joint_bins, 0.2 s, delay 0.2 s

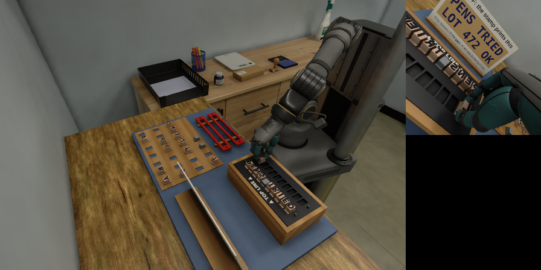R joints -9 -21 32 121 -12 46 38, 338 231 96, 2 0 -100, 98 18 2, 1, tips 17 26 105, 18 51 106, 4 28 69. Torso joints 381. Base. Camera 601 609 550, -19 -73 -65, -96 27 -1

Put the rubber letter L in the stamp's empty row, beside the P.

128 128 128 128 128 128 128 74 132 121 126 127 133 127 128 128 128 128 128 128 128
